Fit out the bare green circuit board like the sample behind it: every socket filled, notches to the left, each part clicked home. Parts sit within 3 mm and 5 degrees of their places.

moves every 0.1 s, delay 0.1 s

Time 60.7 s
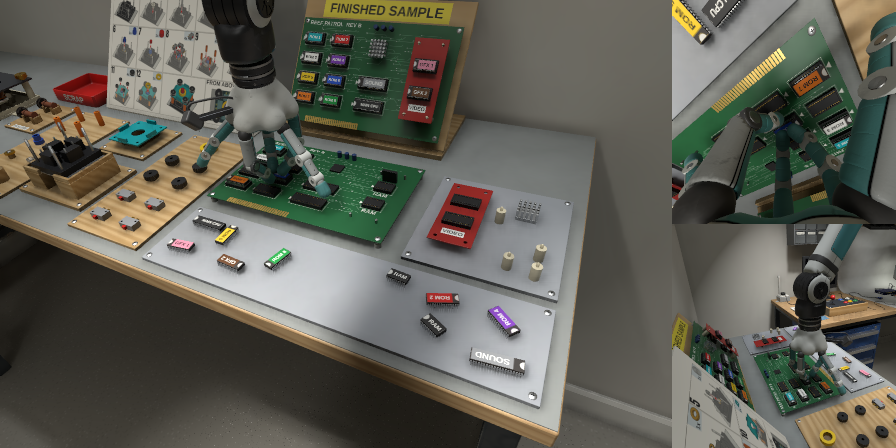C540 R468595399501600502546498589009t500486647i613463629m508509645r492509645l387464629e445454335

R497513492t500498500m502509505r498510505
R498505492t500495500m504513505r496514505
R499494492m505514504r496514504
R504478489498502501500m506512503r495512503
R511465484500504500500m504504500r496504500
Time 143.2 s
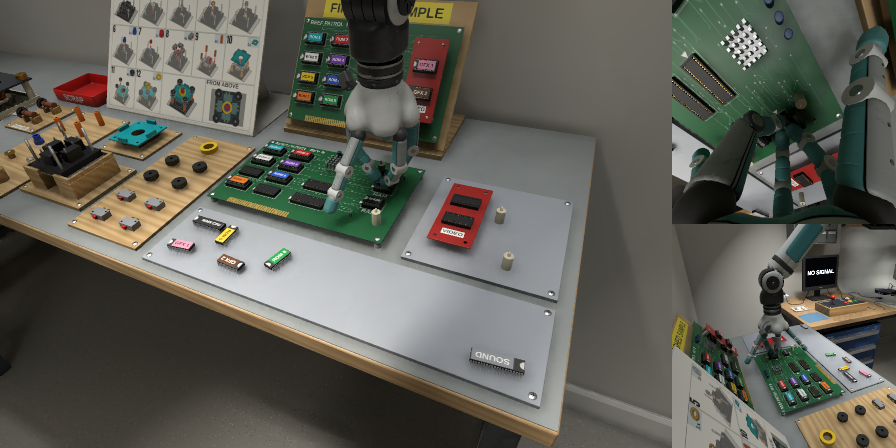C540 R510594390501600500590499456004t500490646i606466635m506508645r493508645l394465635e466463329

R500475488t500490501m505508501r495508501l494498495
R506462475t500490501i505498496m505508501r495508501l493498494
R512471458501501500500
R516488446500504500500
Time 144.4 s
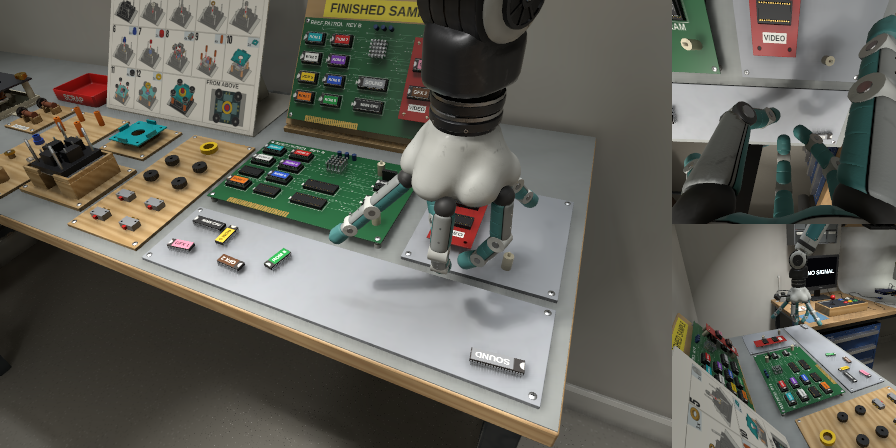C540 R525583331500600501504501400025t500479647i612464630m512516647r488517647l387463629e474439298

R512501460499532500500
R510502466499523499500
R507502473499513499500
R505503480500505500500
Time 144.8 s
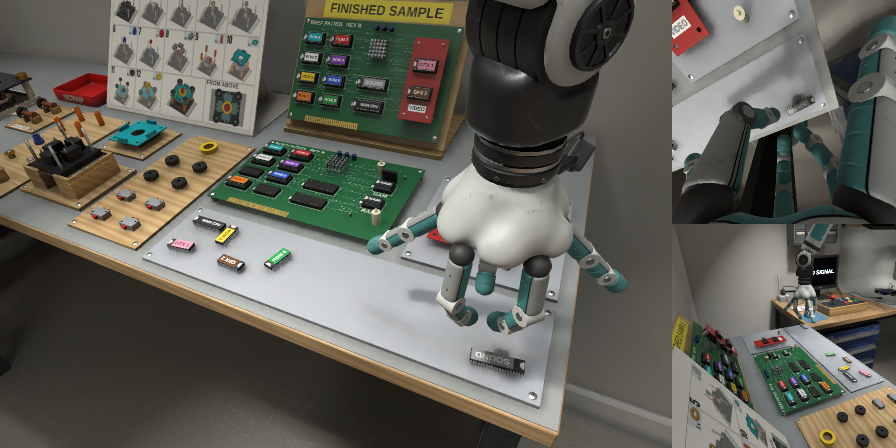C540 R529584317500600500469500405025t500479647i612464630m512517647r488517647l387463629e476438292

R502502489
hold
hold
hold
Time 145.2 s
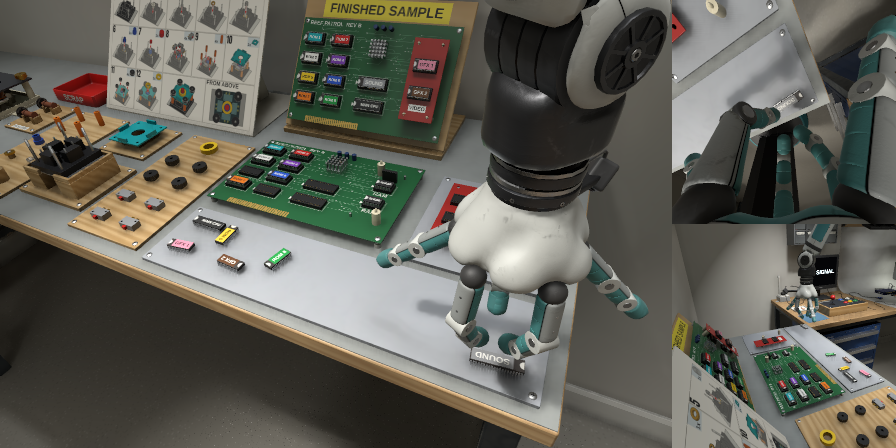C540 R530584313500600500467500406025t500479647i612464630m512517647r488517647l387463629e478438289

hold
R502507499500501500500
R504516498
R505525498
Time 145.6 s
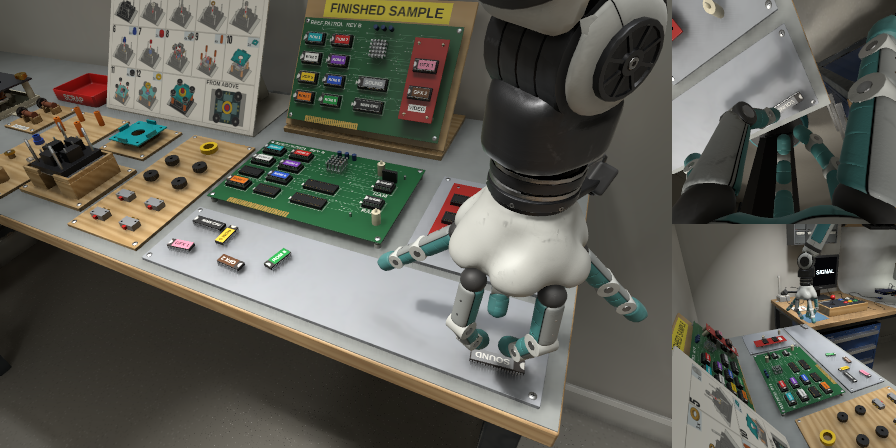C540 R531588313500600500466500406025t500479647i612464630m512516647r488517647l387463629e480440290

R505529498
R502525498
R500516499
R499507499
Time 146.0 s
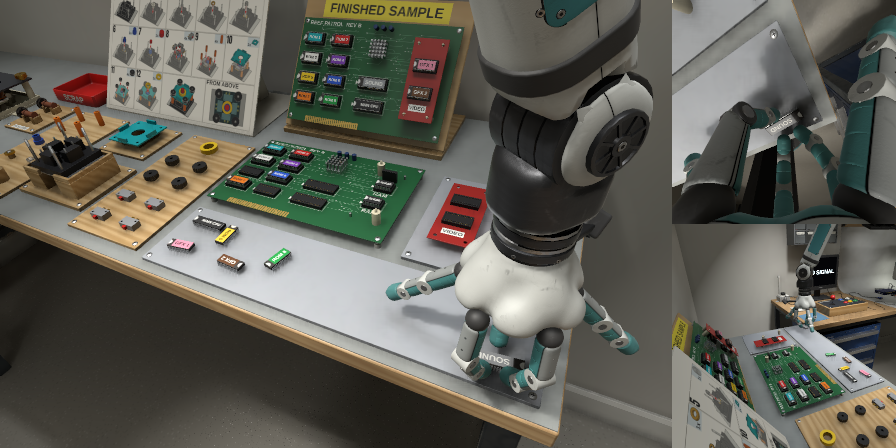C540 R533598313500600500466500406025t500479647i612464630m512517647r488517647l387463629e485448292

hold
R499501499r500501500
Rm501501500
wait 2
Rt500504500m498497500r502497500
Rt500505500m497496500r503496500
Rt500505500r503496500
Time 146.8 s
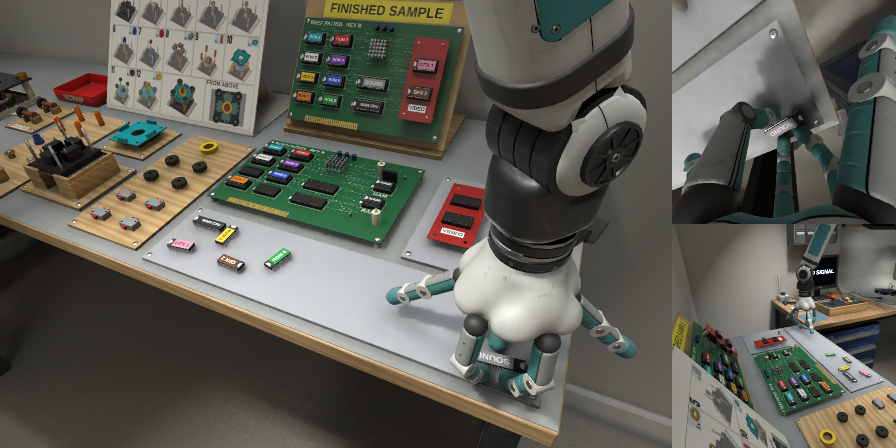C540 R533599313500600500466500406022t500481647i612464630m512516647r489516647l387463629e485448292

Rt500505500m497496500r503496500
Rt500501500m497496500r503496500
Rt500502499m499498499r501498499
Rt500506496i499500501m497496497r503496497l502501502
Rt500510494i496501504m496495495r504495495l506502505
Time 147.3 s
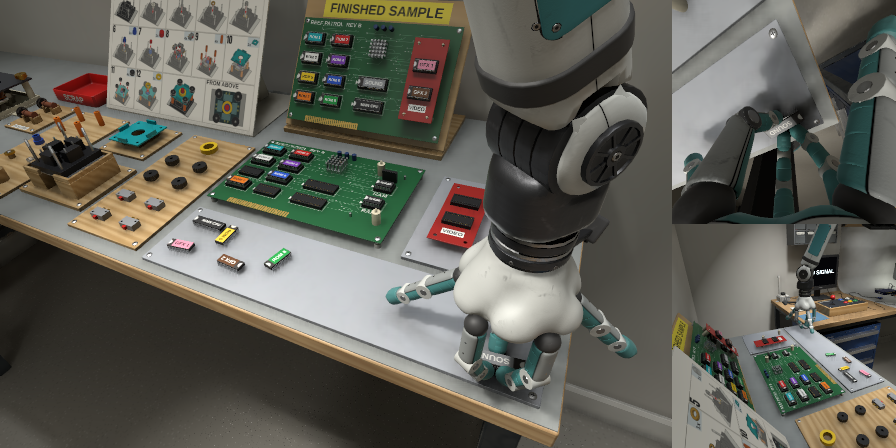C540 R533599313500600500466500406015t500484647i611464630m509512647r491512647l387463629e485448292

R499494499i493502506r504494496l507502506
R499482499i493503506m496494496l506502505
R496472505500494500500t500508496i494502505m497494497l506502505
R489469516500482500500i495502504l506502505
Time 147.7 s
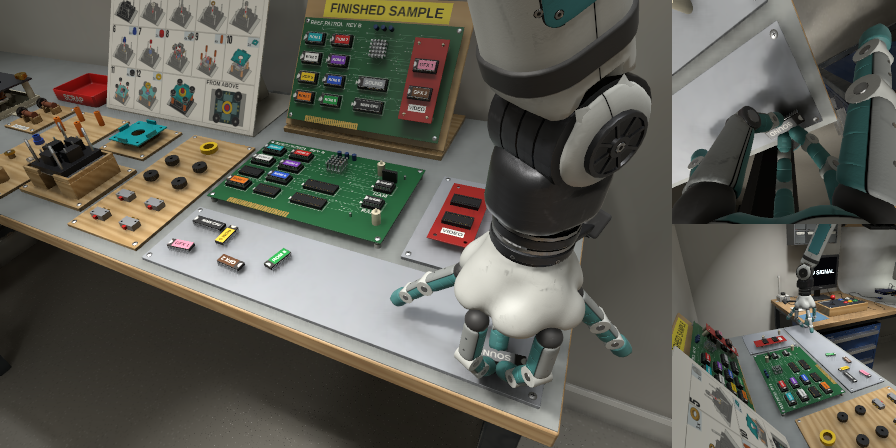C540 R533594313500600500467500406013t500485646i605466636m508512645r492512646l394466635e482443291

R482476529500469500500i496501503r503493496l506502504
R476489538500458500500
R473498543500452500500
R472500544500451500500l505502503
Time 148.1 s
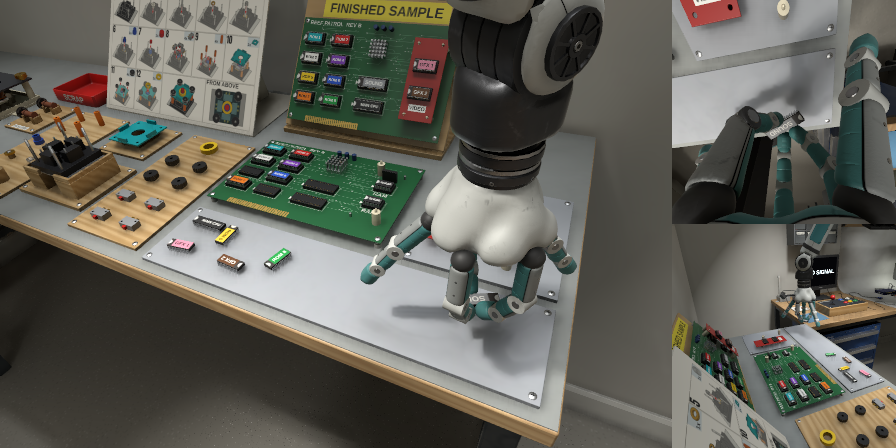C540 R525586327500600500518500402013t500485646i601467640m508512646r492512646l401468640e474439298

R472499544500451500500m498494498l506502503
R472499543500450501500
R472499543501450501500m498494497l504501502
R473499544501451500500l504501502
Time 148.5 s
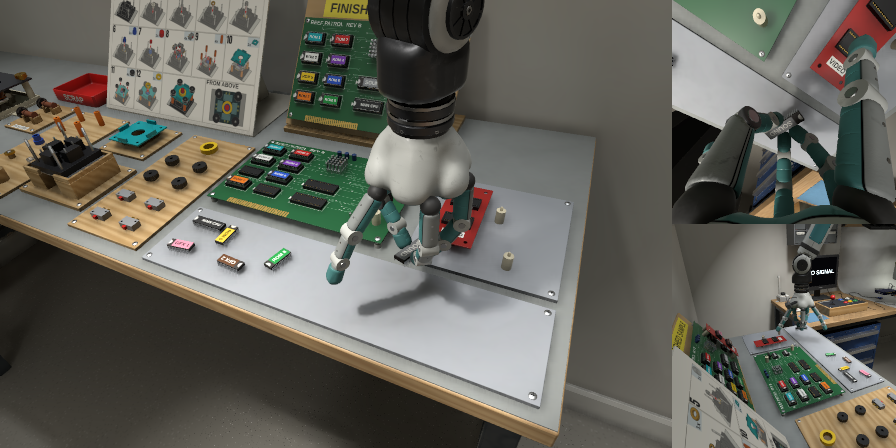C540 R513586347500600499580499440013t500485646i600467640m508512646r492512646l407470643e468441309

R473499543501451500500
R473499543500451501500
R472499543500451501500
R472499544501450501500
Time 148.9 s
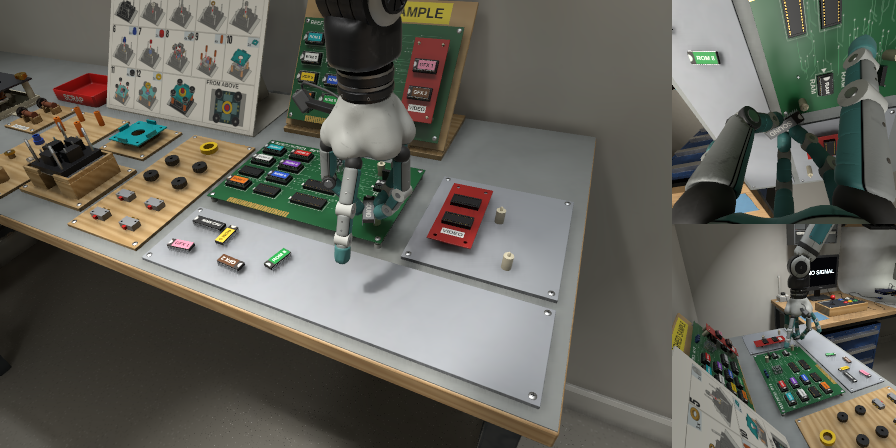C540 R502586367500600499599500511013t500485646i600467640m508512646r492512646l410471645e461444318

R474500542501452500500
R475499539501455500500
R478502534500460500500
R482506528500467500500r502493497
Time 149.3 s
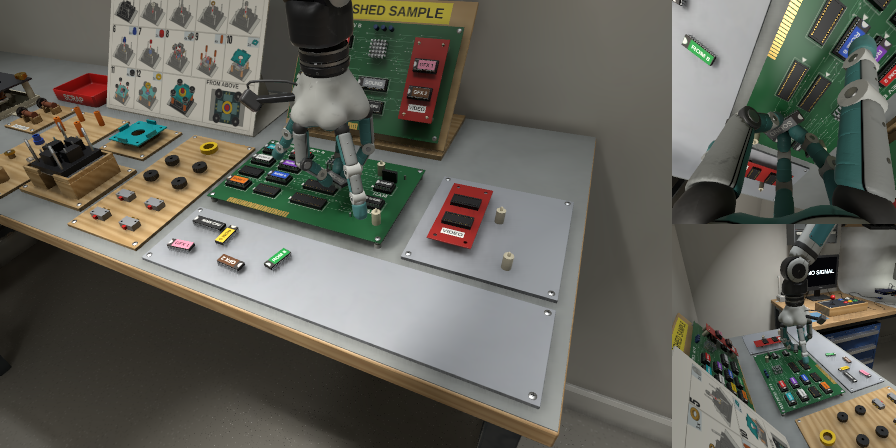C540 R491586386500600500569500573013t500485646i600467640m508512646r492512646l410471645e455449327

R488512519501477501500
R495516508501489501500
R499514501501497500500
R499506499
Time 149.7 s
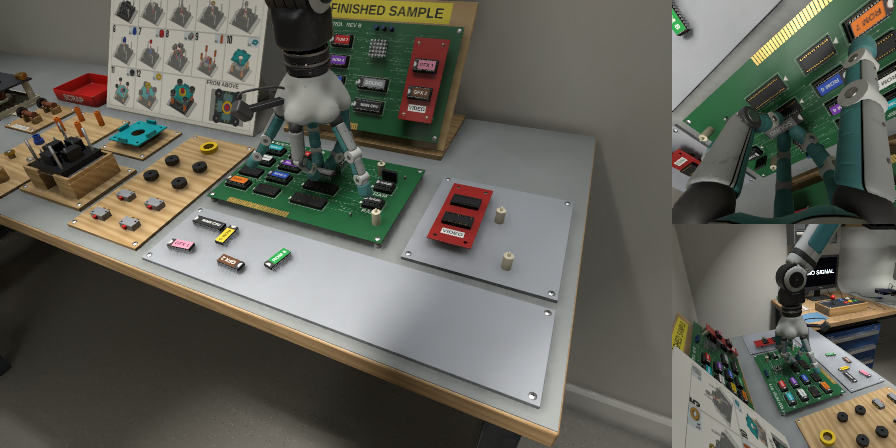C540 R487593393500600500545500589013t500485646i600467640m508512646r491512646l410471645e455455331

hold
hold
R500499498500500500500
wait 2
R501501498500499500500m499494497
